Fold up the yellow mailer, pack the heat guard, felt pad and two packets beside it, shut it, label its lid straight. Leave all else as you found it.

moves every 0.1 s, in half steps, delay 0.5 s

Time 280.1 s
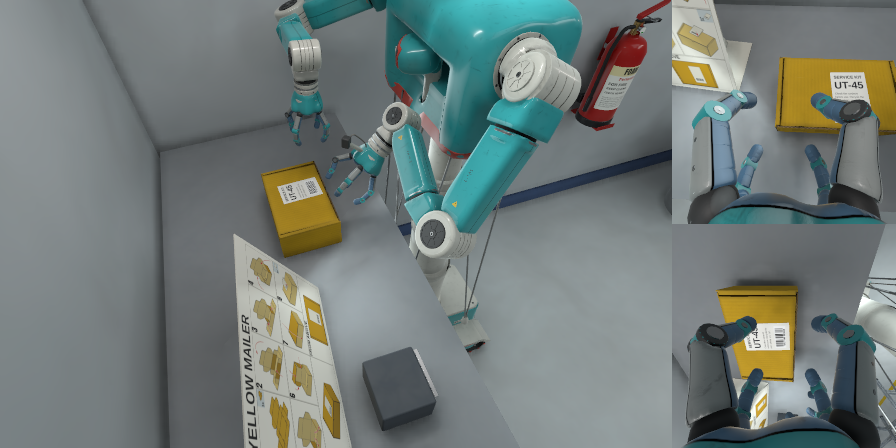C548 R470665481492600497589506454080t500454623i547500623m500546623r454500623e461620554 L493674435435571474428451549079t500546623i546500623m500454623r454500623e545658382

hold
R500500500
hold
hold
hold
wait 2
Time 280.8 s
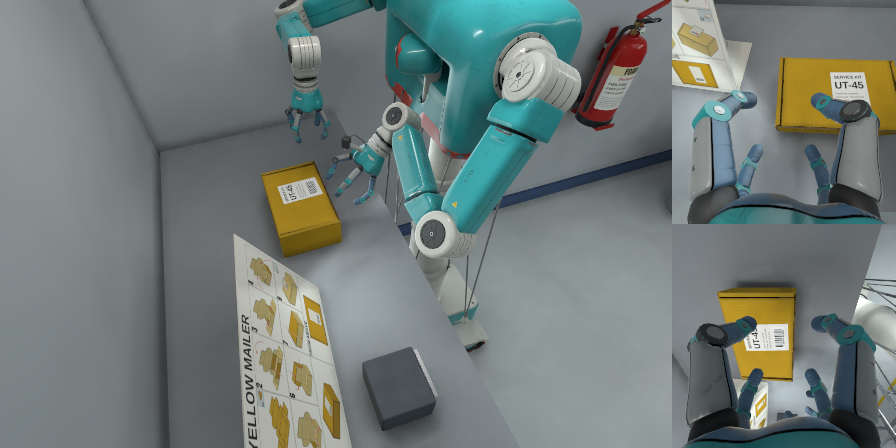C548 R470664482492600497589506454080t500454623i547500623m500546623r454500623e461619554 L493674435435571474428451549079t500546623i546500623m500454623r454500623e545658382

hold
hold
hold
hold
hold
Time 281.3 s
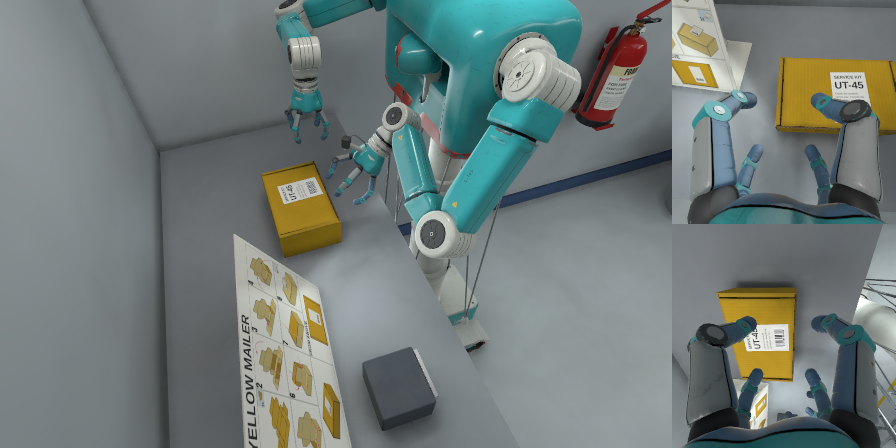C548 R470664482492600497589506454080t500454623i547500623m500546623r454500623e461619554 L493674435435571474428451549079t500546623i546500623m500454623r454500623e545658382

hold
hold
hold
hold
hold
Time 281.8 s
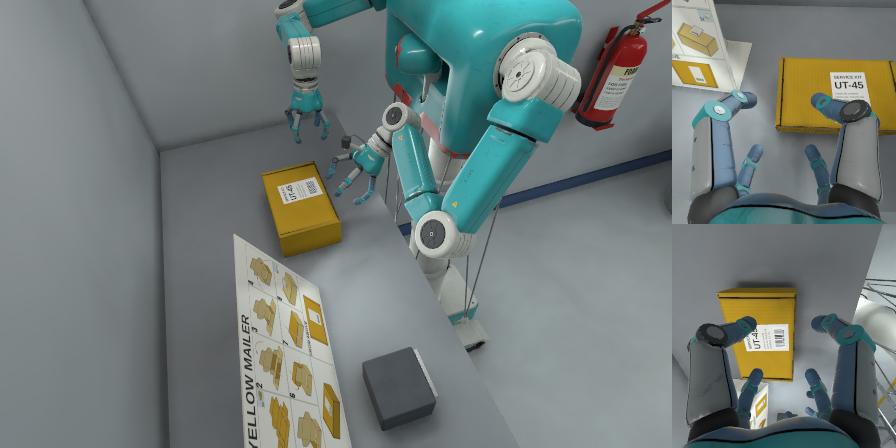C548 R470664482492600497589506454080t500454623i547500623m500546623r454500623e461619554 L493674435435571474428451549079t500546623i546500623m500454623r454500623e545658382

done
